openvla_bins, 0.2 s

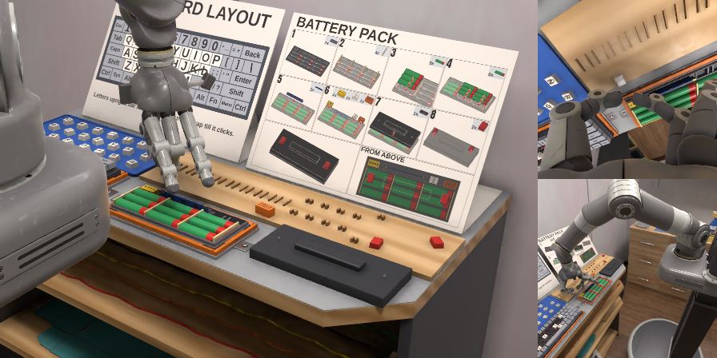R -179 -21 1286, 2 93 36, 46 31 -83, 13, tips 0 -20 158, 30 123 159, 0 17 160, -30 124 157. Base. Camera 589, 2 -90 -43

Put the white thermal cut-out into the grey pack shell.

132 125 135 131 69 101 22 128 128 128 128 129 127 128 128 128 128 128 128 128 128 128
